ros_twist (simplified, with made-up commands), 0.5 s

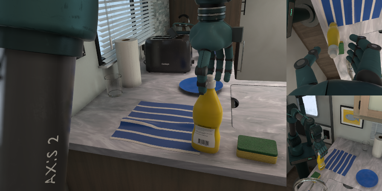R 467 214 1121, 0 0 -100, 85 53 0, 73, tips 0 -47 145, 35 45 146, 12 45 146, -12 45 146, -35 45 146. Camera 104 -190 1331, 37 83 -41, 90 -44 -8

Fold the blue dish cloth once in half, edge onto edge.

twist: {linear: {x: -0.001, y: -0.001, z: -0.064}, angular: {x: 0.00, y: 0.00, z: 0.00}}
gripper: {position: 0.073}
thumb: {thumb_x: 0.000, thumb_y: 0.000, thumb_z: 0.000}
index: {index_x: 0.000, index_y: 0.000, index_z: 0.000}
middle: {middle_x: 0.000, middle_y: 0.000, middle_z: 0.000}
ring: {ring_x: 0.000, ring_y: 0.000, ring_z: 0.000}
little: {little_x: 0.000, little_y: 0.000, little_z: 0.000}
